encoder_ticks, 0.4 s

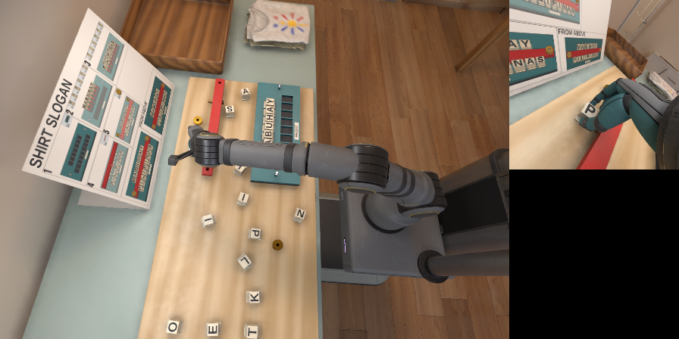R joints -6 47 -16 61 -25 54 88, 654 -116 34, 20 5 -98, 25 -97 0, 16, tips 13 19 105, 13 59 106, 5 37 62. Torso joints 359. Base. Camera 500 223 739, -4 -38 -93, -100 -7 7
1982,2585,1867,2741,1760,2658,3054,16,13,19,105,13,59,106,5,37,62,359,0,0,2048

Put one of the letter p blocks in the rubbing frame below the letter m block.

1981,2584,1867,2742,1760,2658,3055,0,13,25,105,13,50,106,5,37,62,359,0,0,2048
